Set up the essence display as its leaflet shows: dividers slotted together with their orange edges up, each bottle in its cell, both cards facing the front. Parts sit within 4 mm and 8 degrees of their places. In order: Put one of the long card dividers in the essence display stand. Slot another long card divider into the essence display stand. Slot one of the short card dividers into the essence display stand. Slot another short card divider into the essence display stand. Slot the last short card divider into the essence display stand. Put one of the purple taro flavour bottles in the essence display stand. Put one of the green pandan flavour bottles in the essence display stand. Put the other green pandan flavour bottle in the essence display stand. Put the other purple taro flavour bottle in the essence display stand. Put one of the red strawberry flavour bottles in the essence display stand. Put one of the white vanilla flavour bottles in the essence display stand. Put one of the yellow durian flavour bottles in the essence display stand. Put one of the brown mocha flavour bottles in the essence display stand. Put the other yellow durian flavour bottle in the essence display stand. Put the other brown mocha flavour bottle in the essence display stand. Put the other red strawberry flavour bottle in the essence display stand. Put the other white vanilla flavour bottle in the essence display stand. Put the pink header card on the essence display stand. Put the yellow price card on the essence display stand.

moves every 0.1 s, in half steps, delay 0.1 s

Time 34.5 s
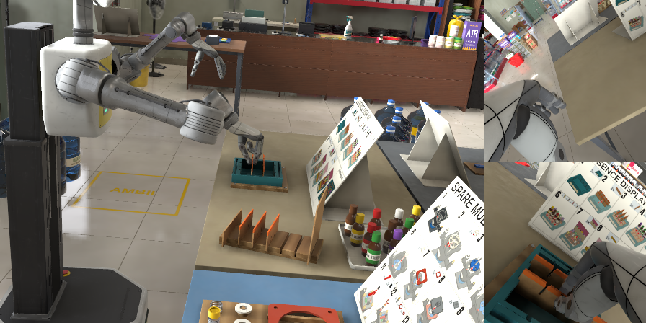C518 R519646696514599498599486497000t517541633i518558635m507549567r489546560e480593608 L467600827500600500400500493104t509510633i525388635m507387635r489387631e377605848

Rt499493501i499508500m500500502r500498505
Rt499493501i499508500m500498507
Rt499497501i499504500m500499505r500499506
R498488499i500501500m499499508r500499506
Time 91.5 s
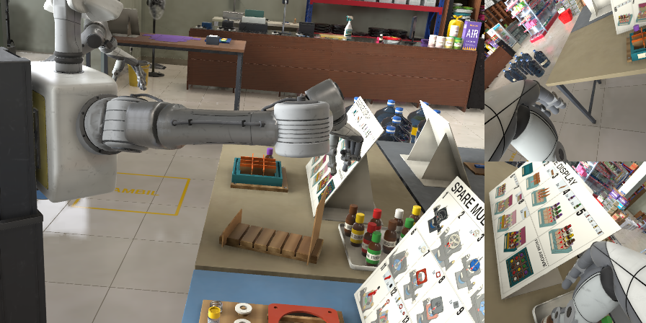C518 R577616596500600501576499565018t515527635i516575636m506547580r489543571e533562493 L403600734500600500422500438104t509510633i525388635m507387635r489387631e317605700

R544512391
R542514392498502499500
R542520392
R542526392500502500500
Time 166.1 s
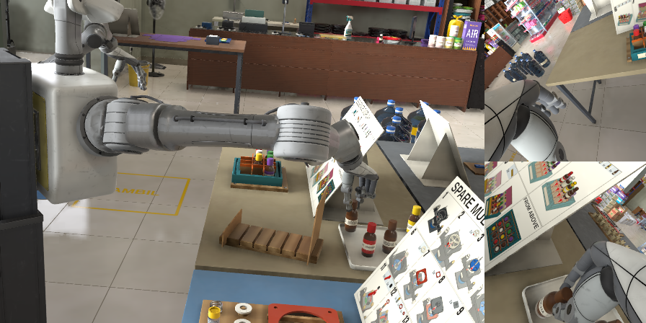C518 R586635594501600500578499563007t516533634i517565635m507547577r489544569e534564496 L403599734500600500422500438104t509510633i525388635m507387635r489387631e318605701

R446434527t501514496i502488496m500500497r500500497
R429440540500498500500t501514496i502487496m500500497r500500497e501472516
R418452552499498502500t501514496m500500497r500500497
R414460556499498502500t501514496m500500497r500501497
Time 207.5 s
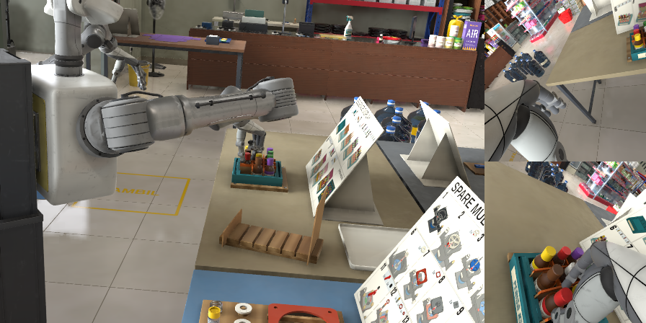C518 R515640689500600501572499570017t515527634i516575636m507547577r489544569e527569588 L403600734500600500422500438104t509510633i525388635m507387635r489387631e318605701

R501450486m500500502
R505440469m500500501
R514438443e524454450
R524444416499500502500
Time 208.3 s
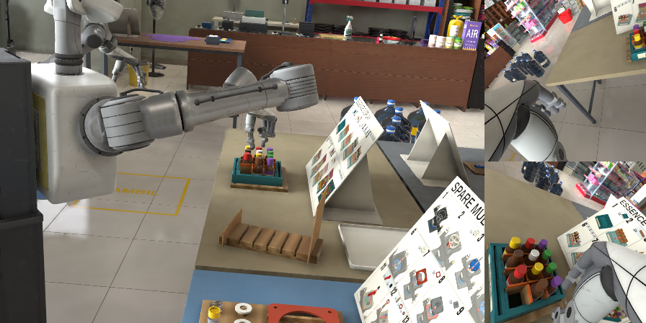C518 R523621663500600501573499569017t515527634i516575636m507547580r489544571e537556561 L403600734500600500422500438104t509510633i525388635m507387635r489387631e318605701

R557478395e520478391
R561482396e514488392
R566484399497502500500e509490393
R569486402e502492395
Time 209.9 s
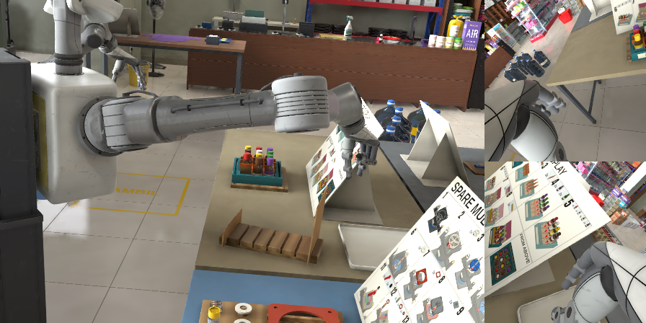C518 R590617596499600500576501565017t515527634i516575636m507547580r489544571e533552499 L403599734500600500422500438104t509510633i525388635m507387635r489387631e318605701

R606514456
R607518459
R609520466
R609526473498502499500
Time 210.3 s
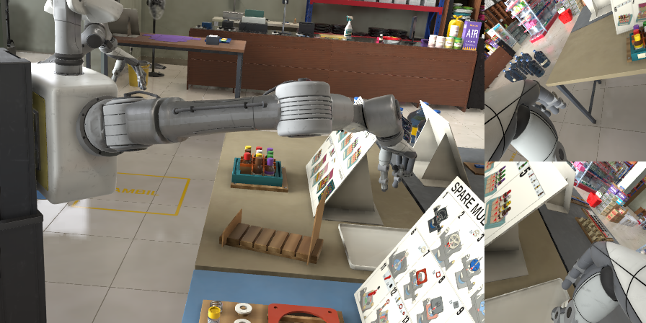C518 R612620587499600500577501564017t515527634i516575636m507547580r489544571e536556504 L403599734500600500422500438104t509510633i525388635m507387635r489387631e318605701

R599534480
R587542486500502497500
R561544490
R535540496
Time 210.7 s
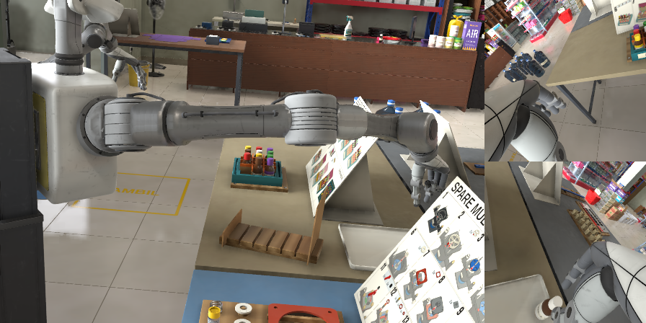C518 R630629584499600500577501564017t515527634i516575636m507547580r489544571e541564516 L403600734500600500422500438104t509510633i525388635m507387635r489387631e317605701

R511528498
R500512500
hold
hold
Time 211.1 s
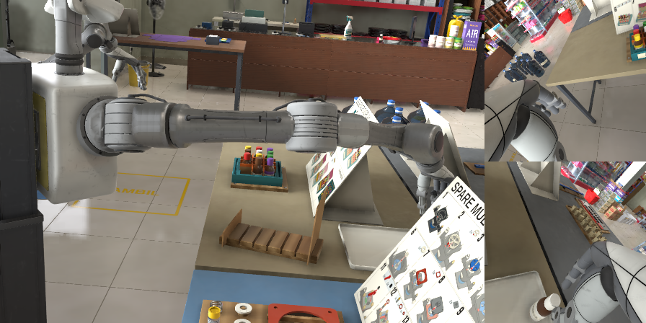C518 R632632584500600500577500564017t515527634i516575636m507547580r489544571e541567518 L403599734500600500422500438104t509510633i525388635m507387635r489387631e317605701

hold
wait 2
R497498500
R496498502
hold
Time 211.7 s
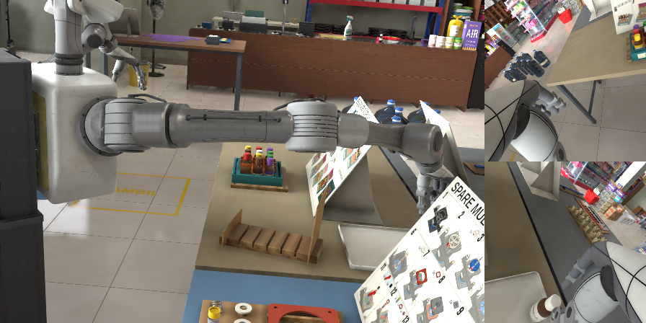C518 R632632584500600500577500564017t515527634i516575636m507547580r489544571e541567518 L403599734500600500422500438104t509510633i525388635m507387635r489387631e317605701

hold
hold
R498516496500502500500e503504510
R499534494t500502500i500497500e503514510
R501542496t501505500i500494500e503520512
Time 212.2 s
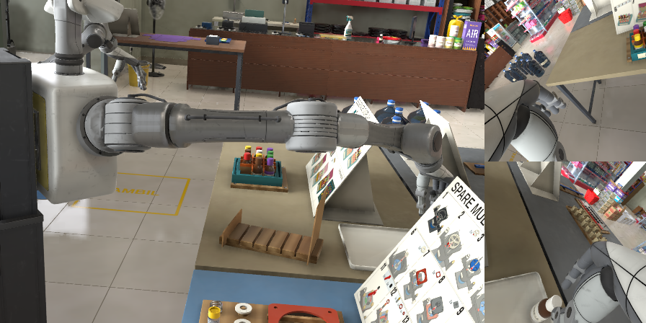C518 R632635584500600500578501563017t515527634i516574636m507547580r489544571e542568518 L403599734500600500422500438104t509510633i525388635m507387635r489387631e317605701

R500538497i500494500
R497524498t501505500i501493500
R497508498t501504500i501493500
R498498499501500498500t501504500i501493500
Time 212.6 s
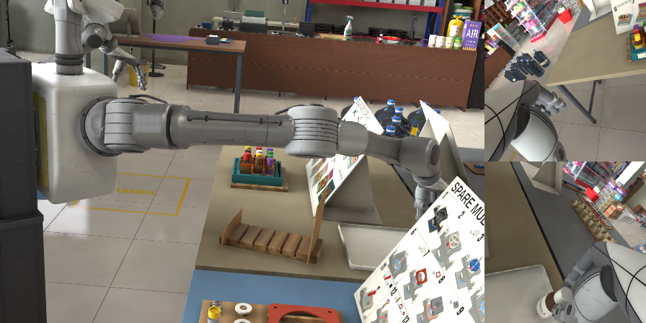C518 R632641584500600500578500563008t516533634i517568636m507547580r489544571e542570519 L403599734500600500422500438104t509510633i525388635m507387635r489387631e317605701

R498494499t500503499i500495498
R498480499t501509497i501491496m500500498r500500498
R495460496t501515495i502486494m500500496r500500497
R480438497t501515495r500500497
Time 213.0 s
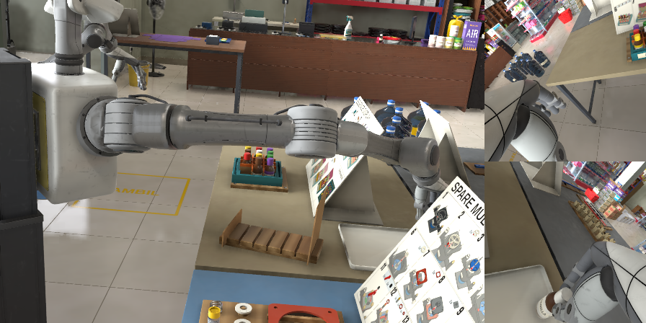C518 R632639584500600500578500563007t516533634i517565635m507547579r489544570e542568518 L403600734500600500422500438104t509510633i525388635m507387635r489387631e317605701

R458428499t501515496m500500497r500500497
R432430505t501514496m500500497r500500497
R411440507499498502500t501514496m500500497r500500497e475452442
R396450513t501514496m500500497r500500497e474454447
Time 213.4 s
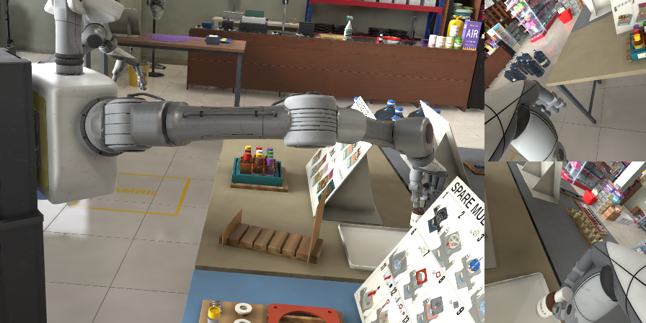C518 R623626584501600500578499563006t516534634i517565635m507547574r489544566e538559507 L403599734500600500422500438104t509510633i525388635m507387635r489387631e317605701

R393458518t501514496m500500497r500501497
R391464524502498501500t501514496m500500497r500501497
R392470530t501514496m500500497r500501497
R391474534500496503500t501514496m500500497r500501498
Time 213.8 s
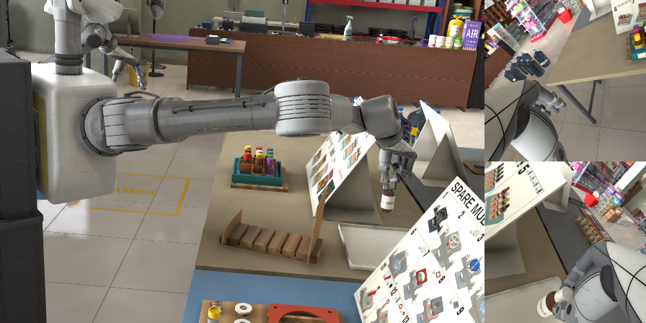C518 R601618589502600500577499564006t516534634i517565635m507547571r489545562e533553497 L403599734500600500422500438104t509510633i525388635m507387635r489387631e318605701

R392476540t501514496m500501498
R395478545t501514496m500501498r500501499e498484506
R396482551t501514496e503484517
R397482556499498502500t501514496e507486528
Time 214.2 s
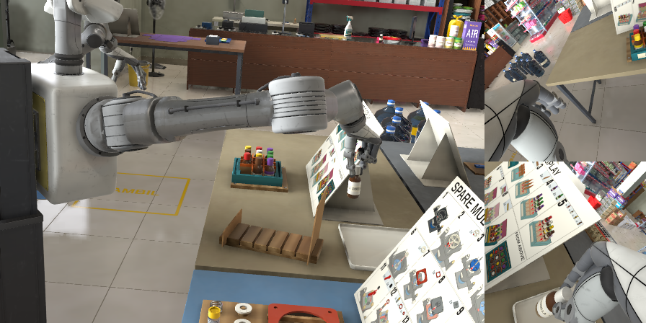C518 R580613598501600500576499565007t516534634i517565635m507548568r489546561e531550497 L403599734499600500422500438104t509510633i525388635m507387635r489387631e318605701

R400484559499496502500t501514496e511490535
R404486561t501514496e515490548
R406490565t501514496e518492557
R409492570500498503500t501514496e518490570
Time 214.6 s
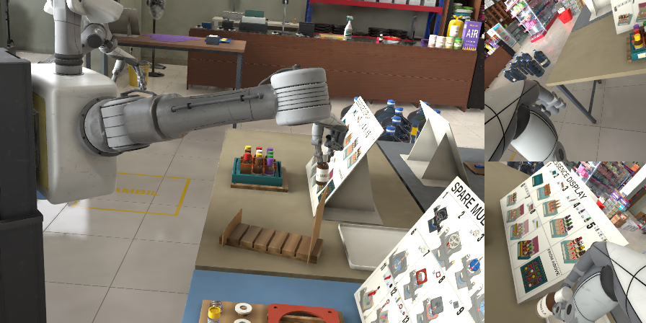C518 R560610610501600500575500566007t516534634i517565635m507548568r489546560e534548506 L403599734499600500422500438104t509510633i525388635m507387635r489387631e318605701

R413494575502496501500t501514496
R418494579t501514496
R420498580500498500500t501514496
R424500583499498502500t501514496e509496606
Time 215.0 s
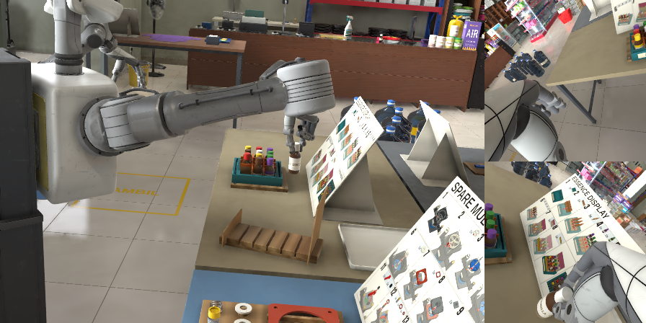C518 R543609626500600500574499567007t516534634i517565635m507548568r489546560e538547523 L403600734499600500422500438104t509510633i525388635m507387635r489387631e318605701

R429502587t501514496e503494608
R432502589500498500500t501514496i502487496e497494609
R437506590t501514496e492502613
R442508594503498500500t501514496e486508611
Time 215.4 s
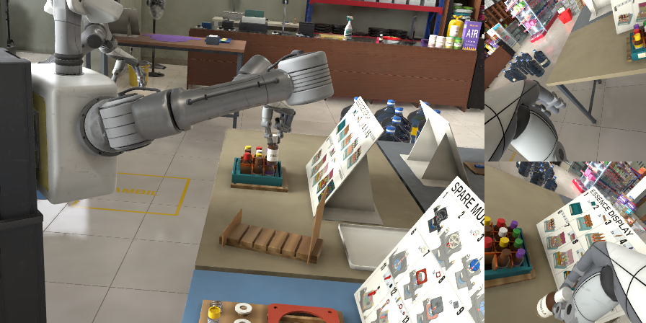C518 R529610645500600499574501568007t516534634i517565635m507548568r489546560e537546546 L403600734499600500422500438104t509510633i525388635m507387635r489387631e318605701

R447514597503496500500t501514496e480514612
R452520596t501514496e476518608
R457524597t501514496
R466532587t501514496
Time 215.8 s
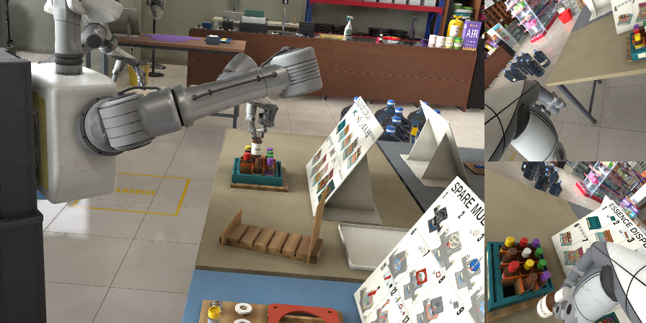C518 R518614666500600499572500569007t516534634i517565635m507548568r489546560e533549568 L403600734499600500422500438104t509510633i525388635m507387635r489387631e318605701

R476536574t501514496
R487538548t501514496
R495536524503498500500t501514496
R499522504t501514496
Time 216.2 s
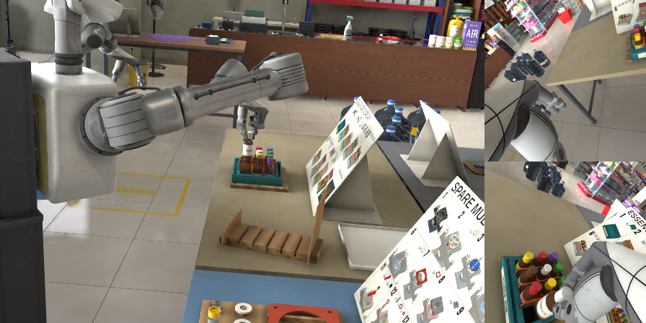C518 R514622680500600499572500569007t516534634i517566635m507548568r489546560e529555580 L403600734500600500422500438104t509510633i525388635m507387635r489387631e318605701

Rt501514496
Rt501514496
Rt501514496
Rt501514496
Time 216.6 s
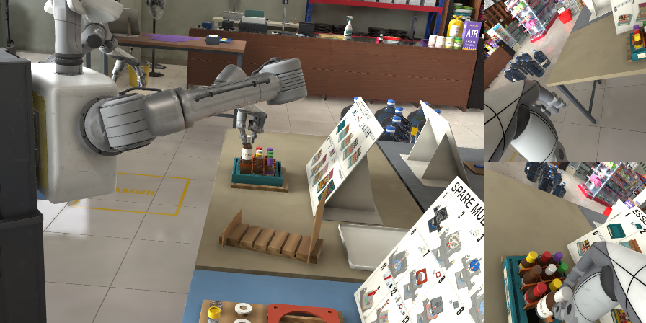C518 R514624680500600500572500570007t516534634i517566635m507548568r489546560e529556580 L403600734500600500422500438104t509510633i525388635m507387635r489387631e317605701

Rt501514496
R504498495t501514496
Rt501514496
Rt501514496
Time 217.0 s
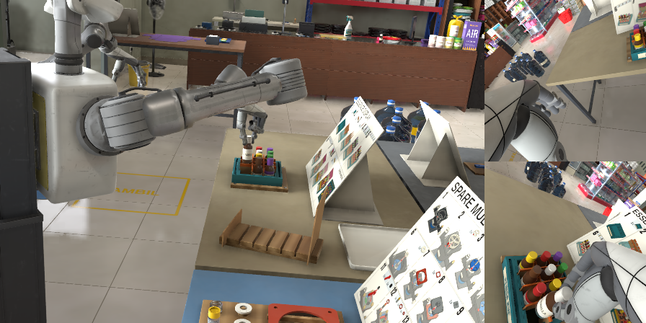C518 R514624680500600500572500570007t516534634i517566635m507548568r489546560e530556579 L403600734500600500422500438104t509510633i525388635m507387635r489387631e317605701

Rt501514496
Rt501514496
Rt501514496
R499502494t501514496
R499512494499500502500t501514496e498506506
R499524494t501514496e499508504
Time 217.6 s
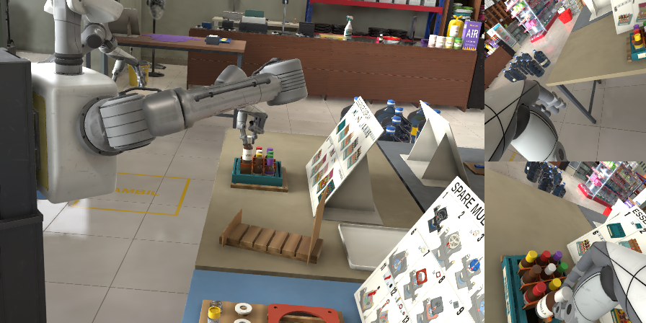C518 R514625680500600500572500570007t516534634i517566635m507548568r489546560e530557579 L403600734500600500422500438104t509510633i525388635m507387635r489387631e318605701

R498532496t501514496
R498542496t501514496
R500552497t501514496
R501554496t501514496
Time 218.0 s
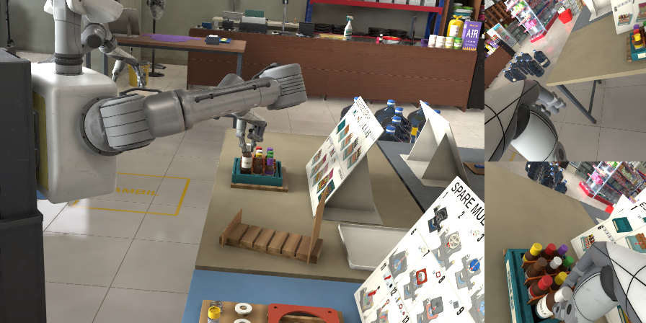C518 R514634679500600499572501570007t516534634i517566635m507548568r489546560e530562580 L403600734500600500422500438104t509510633i525388635m507387635r489387631e318605701

R500544497t501514496
R501530498t500507498i501493498
R501516498t500499500i500499500
Ri500501500
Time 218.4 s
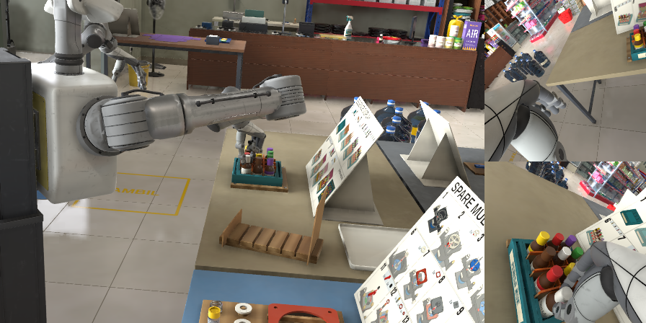C518 R514641679499600499572501570008t516533634i517566636m507548568r489546560e531567581 L403600734500600500422500438104t509510633i525388635m507387635r489387631e318605701

R500500497
Rt500499500i500501500
Ri500501500
Rt499495500i499505500m500500501r500500501
Rt499495500i499506500m500500502r500498505
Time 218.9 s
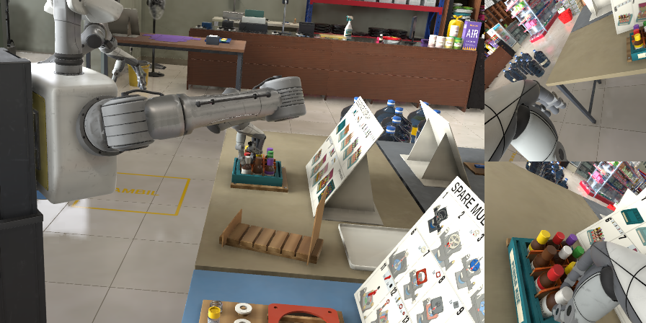C518 R514641680499600500572501570012t515530634i516569636m507548568r489546560e531567581 L403600734500600500422500438104t509510633i525388635m507387635r489387631e318605701

Ri500505500m499499508r500499506
Rt500499500m499499505r500499506
R500488497t500501500m499499508r500499506
R500472497m500500506
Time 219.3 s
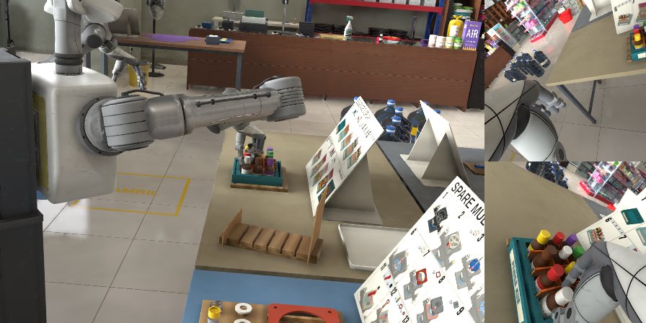C518 R514641679499600500572501570017t515527634i517574636m507547574r489544568e531567581 L403600734500600500422500438104t509510633i525388635m507387635r489387631e318605701

R500448497r500499503e496466499
R500430497r500500502e493452500
R500412497m500500501r500500501e491442496
R500402497m500500501e490440493
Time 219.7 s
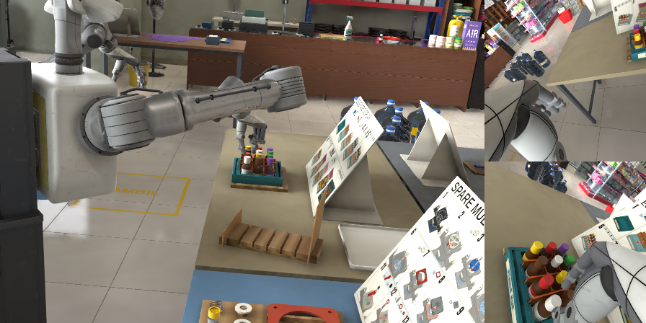C518 R514628680500600500572500570017t515528634i517574636m507547579r489544571e530558580 L403600734500600500422500438104t509510633i525388635m507387635r489387631e317605701

R500396497e488440493
R500392497e486440492
R500402497
R500412497
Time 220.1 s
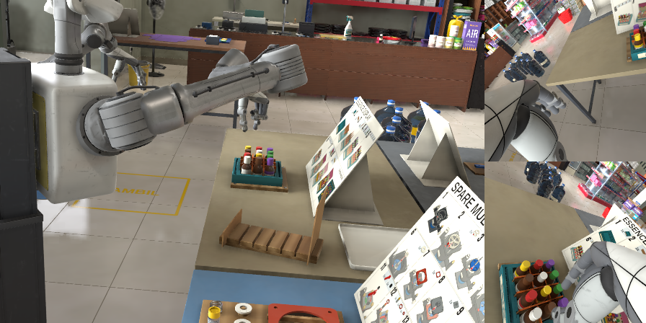C518 R514607679499600500572500570016t515528634i517574636m507547580r489544571e528546577 L403600734500600500422500438104t509510633i525388635m507387635r489387631e318605701

R500428497
R500446497
R500468497
hold
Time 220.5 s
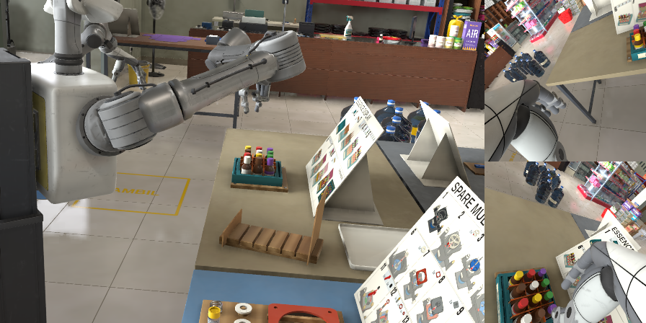C518 R514596679499600500572501570016t515528634i517574636m507547580r489544571e526540576 L403600734500600500422500438104t509510633i525388635m507387635r489387631e318605701

hold
hold
hold
B499505497
B497514493
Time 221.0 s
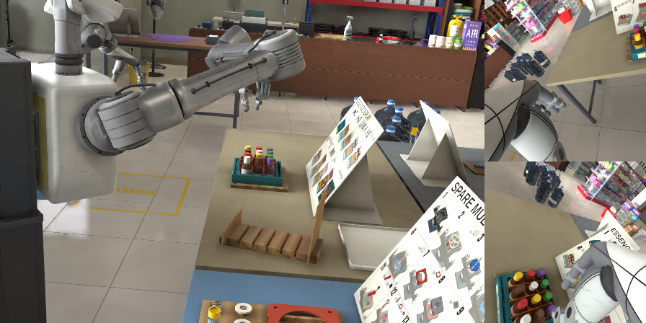C518 R514596679499600500572501569016t515528634i517574636m507547580r489544571e525540576 L403599734499600500422500438104t509510633i525388635m507387635r489387631e317605701

B495524488
B493533485
B491542481
R498498499 B489549477
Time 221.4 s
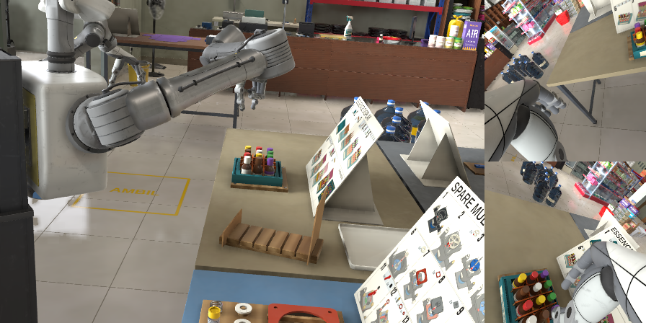C518 R509596683499600500575501566016t515528634i517574636m507547580r489544571e516540579 L400600742500600500419500441104t509510633i525388635m507387635r489387631e313605713

B488556473
B488560471
B487564469
B487566468
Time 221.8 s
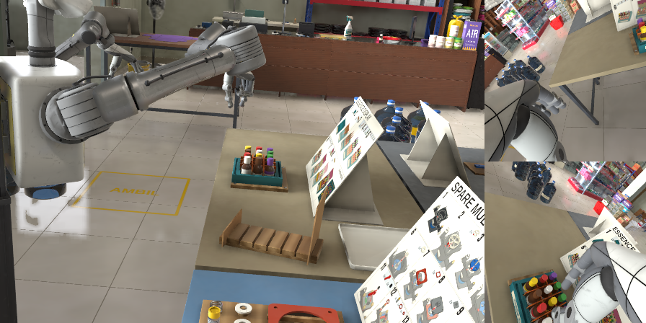C518 R499596689499600500580501560016t515528634i517574636m507547580r489544571e498540585 L396600757500600500415500448104t509510633i525388635m507387635r489387631e307605735

B487567468
B487566469
B487563470
B488559472
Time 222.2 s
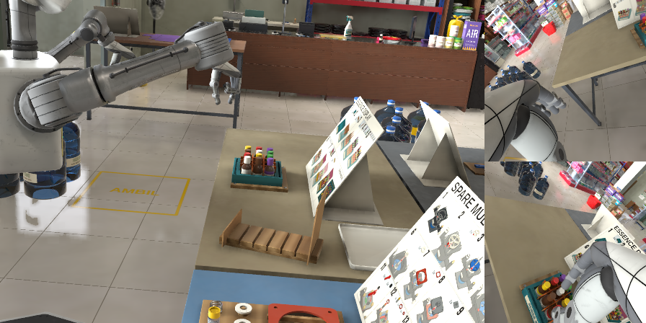C518 R489596697499600500585501553016t515528634i517574636m507547580r489544571e479540593 L392600774500600500410500456104t509510633i525388635m507387635r489387631e301605760

B489554474
B490547478
B492539481
B494530485
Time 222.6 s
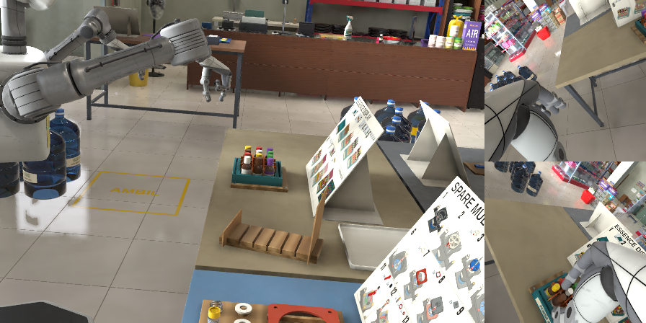C518 R482596704499600500588501547016t515528634i517574636m507547580r489544571e465540600 L390600787500600500408500462104t509510633i525388635m507387635r489387631e299605778

B495521490
B497511495
hold
hold
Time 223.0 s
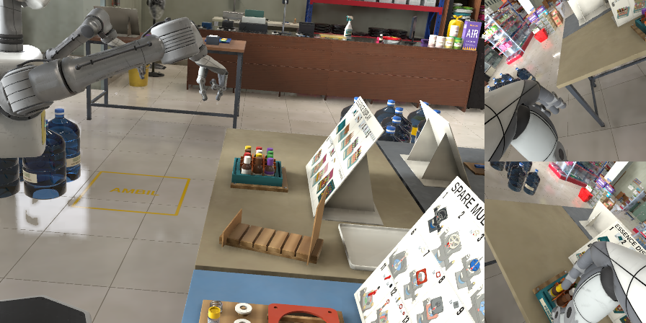C518 R480596705499600500589501545016t515528634i517574636m507547580r489544571e461540602 L390600790500600500407500463104t509510633i525388635m507387635r489387631e299605784

hold
hold
hold
hold
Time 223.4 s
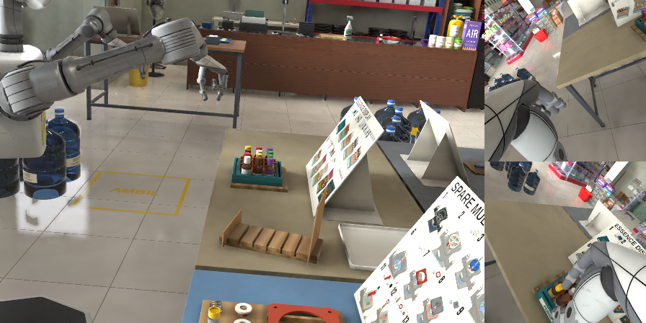C518 R480596705499600500589501545016t515528634i517574636m507547580r489544571e461540603 L390600790500600500407500463104t509510633i525388635m507387635r489387631e299605784

hold
R500498493i500499500
R507498483t501503500i500495500
R514496471500502500500t501505500i500494500
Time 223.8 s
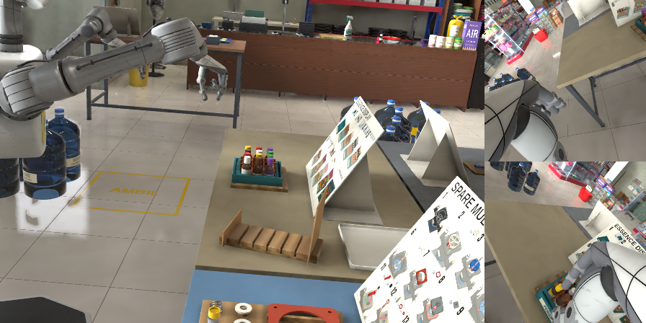C518 R481596704499600500589501545015t515528634i517573636m507547580r489544571e461540602 L390600790500600500407500463104t509510633i525388635m507387635r489387631e299605784

R524494453500506500500i500494500
R533492438501506498500t501504500i500495499
R543490420501508498500t500503500
R550490408500510500500t500499500e503496425
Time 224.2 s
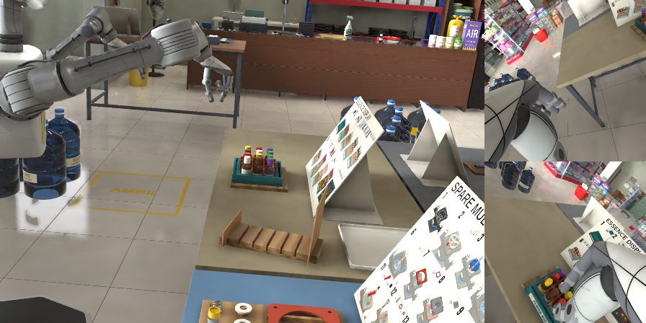C518 R487594693500600500591500542007t516534634i517566635m507547580r489544571e462541591 L390600790500600500407500463104t509510633i525388635m507387635r489387631e299605784

R553490403498512499500t500503499i501495499m500500499r500500499e498494424
R553490403498512499500t500501500i500500501m500500501r500499500e495498425
R553492403498514499500t500501500i500501500m500500501r500500501e494504426
R555492401501514498500t500506499i500496499m500500499r500500499e493506428
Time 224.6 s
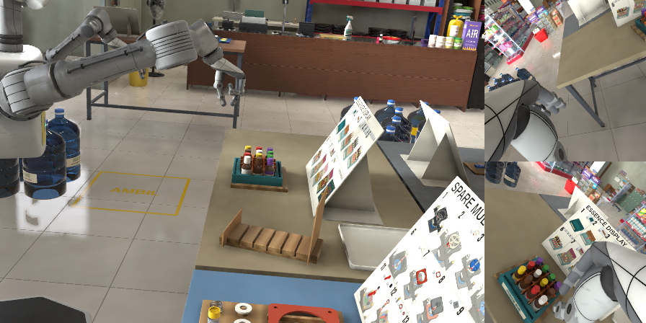C518 R498593673501600500594499533005t516535634i517565635m507547580r489543571e461540574 L390600790500600500407500463104t509510633i525388635m507387635r489387631e299605784

R555492401500516497500t500501500i499500500m499500500r500501500e491504431
R553492400500516497500t500503499i500497499m500500499e489506437
R553492403500516497500t500498501i500503501m500500501r500500501e486506441
R553494403500516497500i500502501e485508442
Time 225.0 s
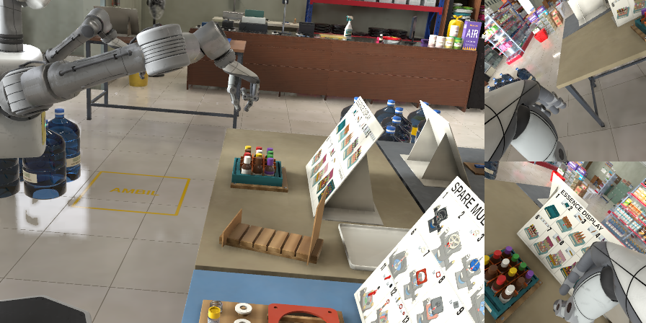C518 R510591653503600500597497523001t516538633i517562634m507547580r489544571e459541560 L390600790500600500407500463104t509510633i525388635m507387635r489387631e299605784

R555496401498516499500e484508447
R553498400498516499500e483508448
R555498401500516497500e484510454
R555498401500516497500e483510455
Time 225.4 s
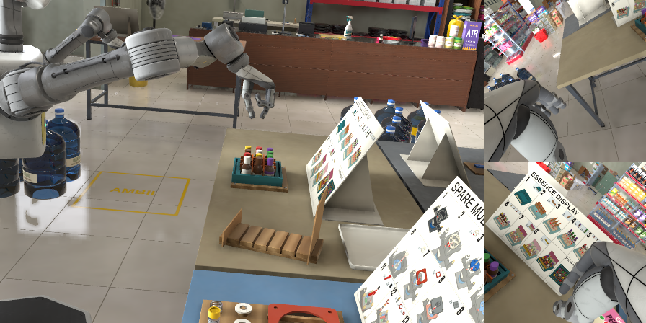C518 R521591633504600500599496512004t516536634i517565636m507547580r489544571e455542548 L390600790500600500407500463104t509510633i525388635m507387635r489387631e299605784

R555500401501518498500e485510462
R553500403501518498500
R553504403500516497500
R555506401500516497500
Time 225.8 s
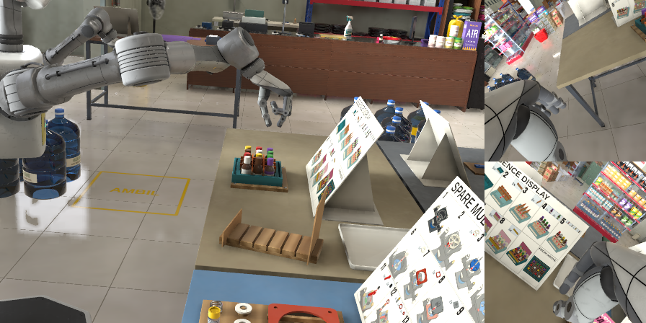C518 R532591613504600500600496500004t516536634i517565636m507547580r489544571e451545540 L390600790500600500407500463104t509510633i525388635m507387635r489387631e299605784

R555508401500516497500
R553508403500516497500e491512479
R551514403500516497500e493510482
R552516404501514496500e497510488
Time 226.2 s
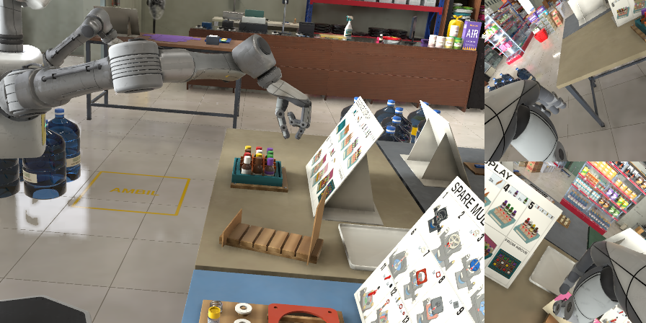C518 R543594593505600499599495489004t516536634i517565636m507547580r489544571e449547535 L390599790500600500407500463104t509510633i525388635m507387635r489387631e299605784

R551522406499514494500
R551530406500514497500
R549540409500512497500
R546550417500512497500
